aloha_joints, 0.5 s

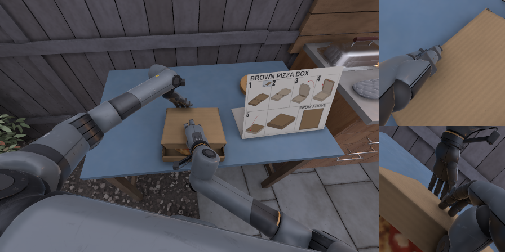R joints 12 21 -66 102 -35 -53 68, 461 81 895, 36 13 -93, 86 33 38, 96, tips 18 -18 120, 28 96 124, 6 96 125, -13 42 66. L joints 40 33 -42 72 66 -79 35, 577 151 874, -61 -28 -74, -78 11 61, 28, tips 58 -103 74, 33 -142 97, 6 -153 101, -22 -146 93. Torso joints 761. Base. Head 12 56. Camera 118 15 1503, 55 11 -83, 20 -98 0
[0.699, 0.581, -0.728, 1.253, 1.149, -1.371, 0.609, 0.29, 0.058, -0.103, 0.074, 0.033, -0.142, 0.097, 0.006, -0.153, 0.101, -0.022, -0.146, 0.093, 0.202, 0.364, -1.157, 1.777, -0.605, -0.929, 1.194, 1.00, 0.018, -0.018, 0.120, 0.028, 0.096, 0.124, 0.006, 0.096, 0.125, -0.013, 0.042, 0.066, 0.761, 0.000, 0.000, 0.000, 0.202, 0.980]

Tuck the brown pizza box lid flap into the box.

[0.711, 0.568, -0.734, 1.220, 1.164, -1.380, 0.585, 0.26, 0.058, -0.103, 0.074, 0.032, -0.136, 0.103, 0.006, -0.152, 0.101, -0.022, -0.144, 0.097, 0.264, 0.319, -1.135, 1.772, -0.310, -1.070, 1.032, 0.72, 0.017, 0.001, 0.126, 0.027, 0.090, 0.126, 0.006, 0.092, 0.125, -0.013, 0.043, 0.063, 0.760, 0.000, 0.000, -0.001, 0.202, 0.980]
